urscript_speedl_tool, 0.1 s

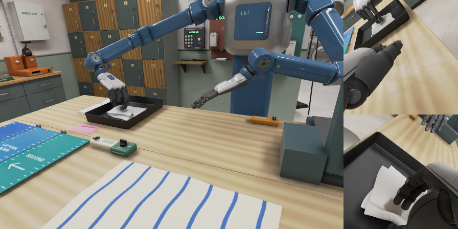R -316 378 1135, 0 100 1, 89 0 -45, 41, tips 21 35 176, 33 98 179, 9 98 177, -14 57 94, -30 56 84. L 237 357 911, 0 100 0, 94 1 -35, 42, tips 79 -147 105, 38 -204 137, 7 -218 145, -25 -206 138, -56 -174 120. Camera 417, -1 37 93, 100 4 0

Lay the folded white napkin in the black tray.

speedl(in_tool([-0.006, 0.002, -0.122, 0.00, 0.00, 0.00]), a=5) # right
rq_move(178) # right
set_thumb([0.000, 0.000, 0.000]) # right
set_index([0.000, 0.000, 0.000]) # right
set_middle([0.000, 0.000, 0.000]) # right
set_ring([0.000, 0.000, 0.000]) # right
set_little([0.000, 0.000, 0.000]) # right
speedl(in_tool([0.000, 0.000, 0.000, 0.00, 0.00, 0.00]), a=5) # left
rq_move(177) # left
set_thumb([0.000, 0.000, 0.000]) # left
set_index([0.000, 0.000, 0.000]) # left
set_middle([0.000, 0.000, 0.000]) # left
set_ring([0.000, 0.000, 0.000]) # left
set_little([0.000, 0.000, 0.000]) # left
